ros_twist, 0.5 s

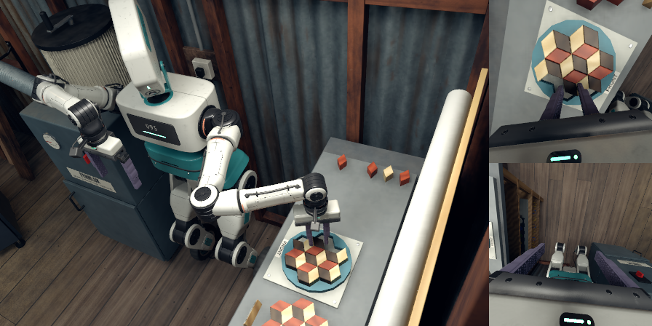R 370 42 1174, 0 0 -100, 0 -100 0, 128. L 206 609 926, 0 0 -100, 50 -87 0, 36. Base. Camera 877 923 2073, -55 -43 -71, -47 87 -16

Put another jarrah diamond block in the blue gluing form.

right_twist: {linear: {x: 0.000, y: 0.000, z: 0.000}, angular: {x: 0.00, y: 0.00, z: 0.00}}
right_gripper: {position: 0.128}
left_twist: {linear: {x: -0.099, y: -0.015, z: 0.033}, angular: {x: 0.00, y: 0.00, z: 0.02}}
left_gripper: {position: 0.046}
cmd_vel: {linear: {x: 0.000, y: 0.000}, angular: {z: 0.000}}
